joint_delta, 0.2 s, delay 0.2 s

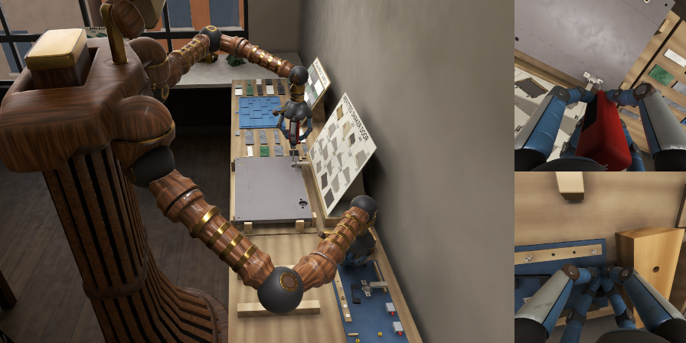R joints 53 63 -92 95 69 -82 10, 692 -228 34, 2 17 -98, 84 53 11, 3, tips 0 -11 177, 9 0 178, 1 11 178, -9 0 177. L joints 60 98 -103 103 96 -75 16, 663 365 205, -1 -1 -100, -90 44 1, 35, tips 0 30 176, 27 -2 176, -1 -25 176, -27 1 176. Torso joints 401. Base. Camera 182 -1121 1097, 17 80 -57, 98 -21 -1

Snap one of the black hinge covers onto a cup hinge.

R521497497501500501481497t500526482i463500469m500461469r537500470 L500501501499501499500485t500476486i467500479m501530482r533501479 B500500500
